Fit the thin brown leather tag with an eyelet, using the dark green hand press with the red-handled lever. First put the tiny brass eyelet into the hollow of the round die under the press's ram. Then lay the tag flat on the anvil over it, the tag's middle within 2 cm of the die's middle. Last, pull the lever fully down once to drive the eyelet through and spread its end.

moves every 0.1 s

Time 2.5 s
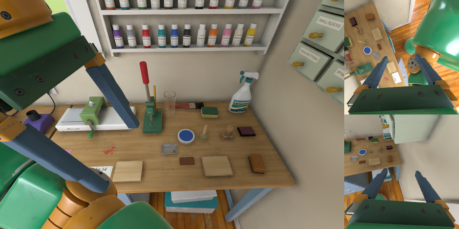C544 R596551240525564573595498469080e571548160 L485542279531595495477503403080e430520281

hold
L500500501
L501499504499500498500
R499500500 L502499509498499495500
L503498516498498493500e496508505
R499500501 L504498523497497491500e495510505
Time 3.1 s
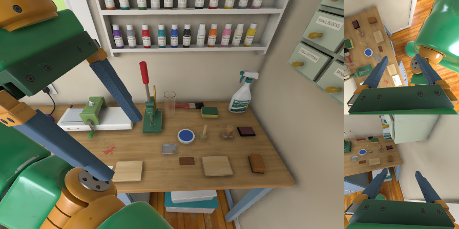C544 R596551240525564573595498469080e571548161 L486542283537593493479501402080e429523283

L505499529496496489500e495514510
L506502536496495488500e496517513
L506506542496494488500e497520515
L506512547496494489500e498522517
L507520550496494491500e500524519
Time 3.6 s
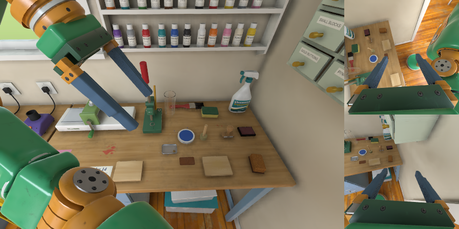C544 R596551240525564573595498469080e571548160 L490544303557581488487495401080e427533291

L509530552496495493500e504526521
L511540551497496496500
L513549547498497500500
L516558541499499504500
L517565534501502508500
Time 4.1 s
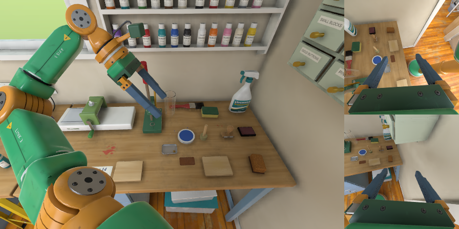C544 R596551240525564573595498469080e572548160 L497568329562577483490487401080e433547304

L517568526504506511500e523522522
L516569520506509514500e523515519
L512567515508511516500e525511517
L507562511510514518500e526510514
L503555510512516518500e527507513
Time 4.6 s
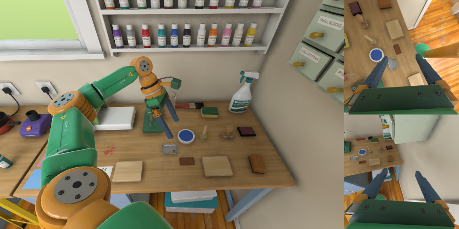C544 R596551240525564573595498469080e571548160 L505605339536591481472491404080e447557314

L499548510513517518500e525505510
L496539512514518517500e525503509
L494530514514518516500e523501507
L493522515513516514500e519498505
L493516514511514512500e517498504
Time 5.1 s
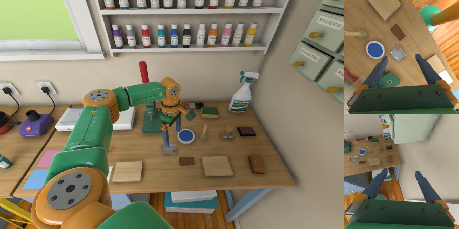C544 R596551240525564573595498469080e571548160 L504626346503600497444499417080e460558319

L494510512509512510500e514498503
L496506510507509507500
L497503506504505504500
L498501502502502502500
hold
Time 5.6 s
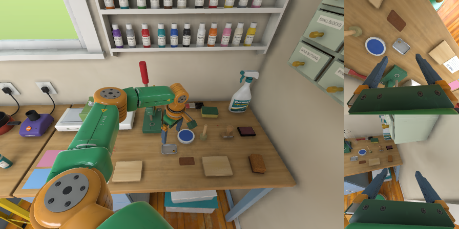C544 R596551240525564573595498469080e571548160 L502629351491599508432500426080e464558320

hold
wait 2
L499500499
L498500498
hold
hold
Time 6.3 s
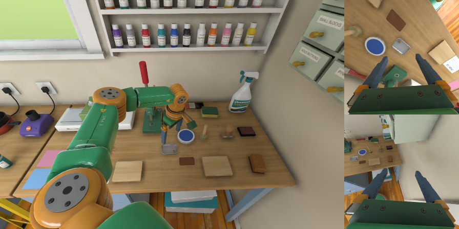C544 R596551240525564573595498469080e571548160 L502629351491599508432500426080e464558320

L500510500500500500460
L502522500500500500460
L502528501500500500460
L502531501
L503532501
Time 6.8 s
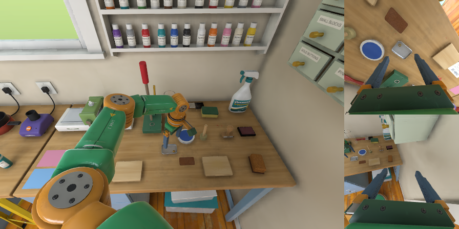C544 R596551240525564573595498469080e571548160 L503641351490599507432499426061e469563319

L502531501502501499460
L502526500502501499473
L502520500
L500511500
hold
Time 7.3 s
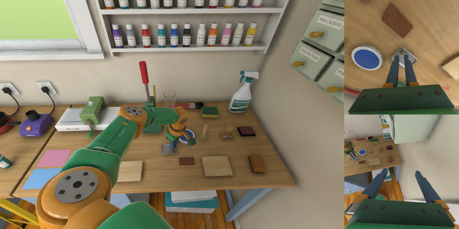C544 R596551240525564573595498469080e571548160 L504654351491599508432500427014e474570317

L499500500500500500500
hold
hold
L500502497501500500486
L500504496
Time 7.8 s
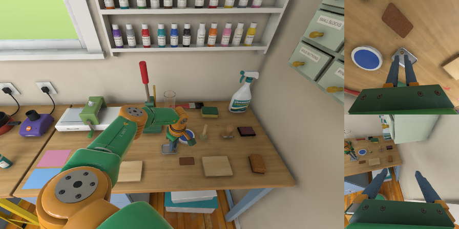C544 R596551240525564573595498469080e571548160 L504654351491599509432500427010e474570317

L499504497
L499504499
L499504500
L499504500
hold
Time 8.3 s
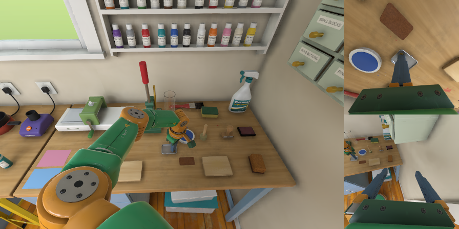C544 R596551240525564573595498469080e571548160 L504656351491599509432500427000e475571317

L499502499
hold
hold
L498501500
L497501501
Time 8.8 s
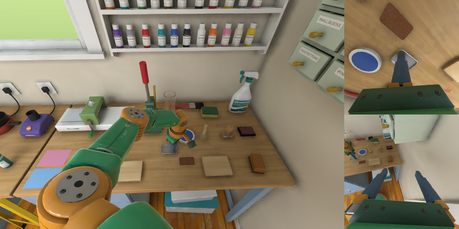C544 R596551240525564573595498469080e571548161 L504656351491599509432500427000e475571317

L496501502
L496501502
L497499501
L498497500500500500514
L499498499
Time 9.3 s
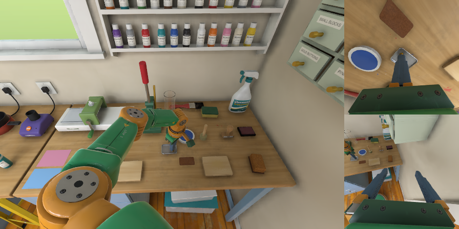C544 R596551240525564573595498469080e571548160 L503656351491599509432500427001e474571317

L500501498
L500503498
L499503499
L499503499
L500503499
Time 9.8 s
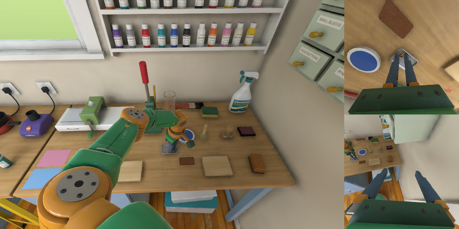C544 R596551240525564573595498469080e571548160 L503657351491599509432500427014e475572317

hold
hold
hold
L499501499500500500497
hold
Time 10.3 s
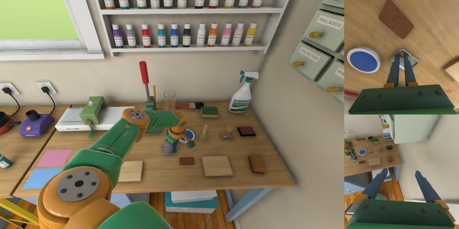C544 R596551240525564573595498469080e571548160 L504657351491599509432500427011e476572317

hold
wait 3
L499498499
L499494499
L498491499
L498489499
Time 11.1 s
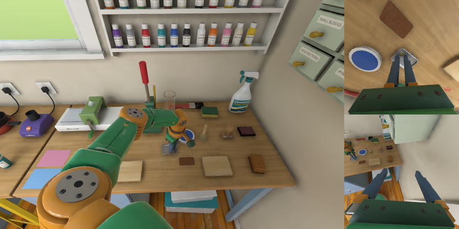C544 R596551240525564573595498469080e571548160 L503655351491599509432500427011e474571317

L499493499
hold
hold
hold
L499502500499500500503
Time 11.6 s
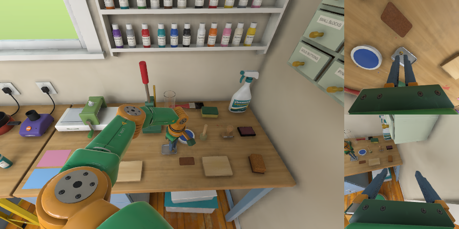C544 R596551240525564573595498469080e571548160 L503654351491599509432500427011e473570318

L499505500
L500506500
L500506500
L499505499
L499503499
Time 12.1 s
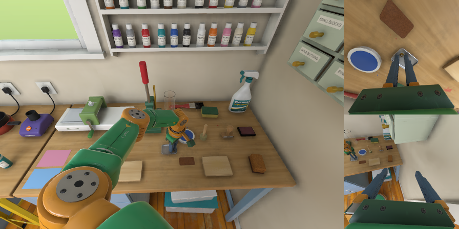C544 R596551240525564573595498469080e571548160 L503657351491599508432499427014e476572317

L499502499
L499502499
hold
hold
hold
L499501499500499500496
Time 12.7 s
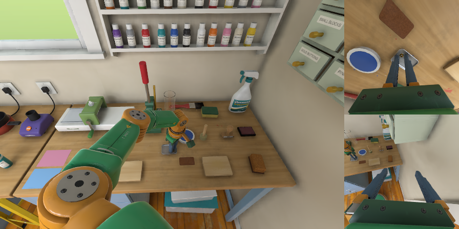C544 R596551240525564573595498469080e571548160 L504657351491599508432500427014e476572317

hold
hold
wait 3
L499498499
L499494499
L499491499
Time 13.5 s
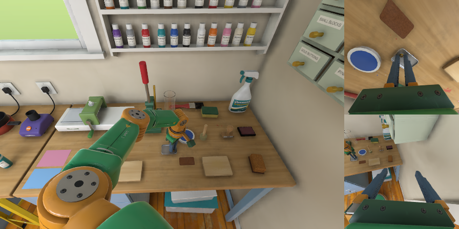C544 R596551240525564573595498469080e571548160 L503656351491599508433500426011e475571317

L499489499
L499492499
hold
hold
hold
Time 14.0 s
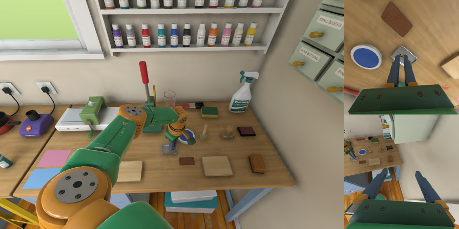C544 R596551240525564573595498469080e571548160 L503653352491599508433500426011e474570318

L494490505
L487479511501501500500
L480478516504505501500
L476481519507510503500
L478488519509512505500
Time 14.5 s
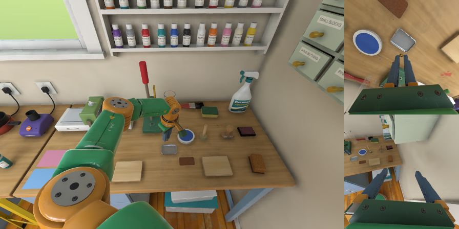C544 R596551240525564573595498469080e571548160 L495644360489598517425503434011e467565319

L481496516510513506500
L484499514511513506500
L485499514511513506500
L485499514511513505500
L485499513511513505500
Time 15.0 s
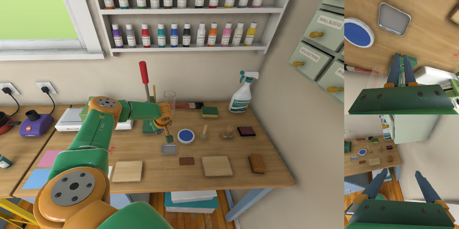C544 R596551240525564573595498469080e571548160 L487643368487591540411507456011e459563318

L485499513510513505500
L485499513510513506500
L486499513511513506500
L486498514511513505500
L486498513511513505500
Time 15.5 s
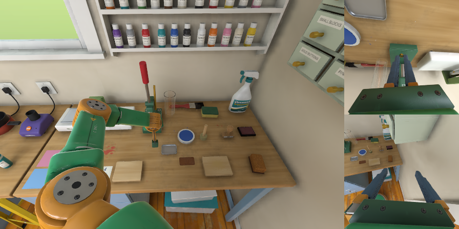C544 R596551240525564573595498469080e571548160 L480643376492580560402504481011e452563316

L488498512510513505500
L490498509508510504500
L492498506506507503500
L496499503
L499499500501501500500
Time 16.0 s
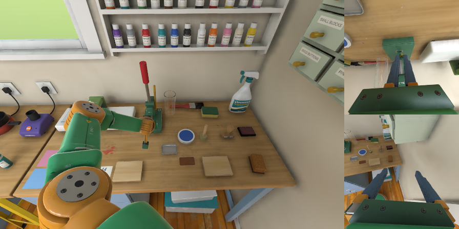C544 R596551240525564573595498469080e572548160 L476642380497572569400500495011e449564314

hold
L500500499
hold
L500501500
L501505506500501500500
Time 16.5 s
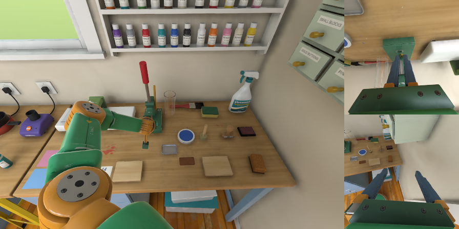C544 R596551240525564573595498469080e571548160 L476643380497572569400500496011e449564314

L503510512501502500500
L503511515501502500500
L502511515500502500500
L502507511
L501503506
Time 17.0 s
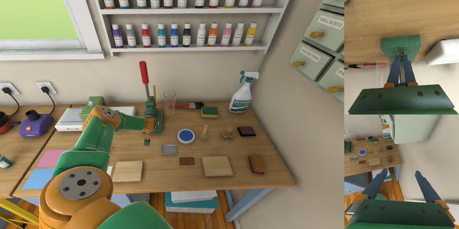C544 R596551240525564573595498469080e571548160 L478649388499572569400500499011e457569315

L500500502
L499499500501500500500
hold
hold
L499500498
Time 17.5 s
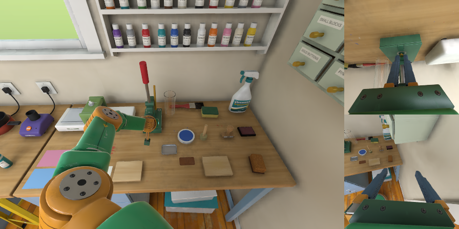C544 R596551240525564573595498469080e571548160 L477649388499572570400500499011e458570316

L499501497
L499502498
L499503499
hold
hold
hold
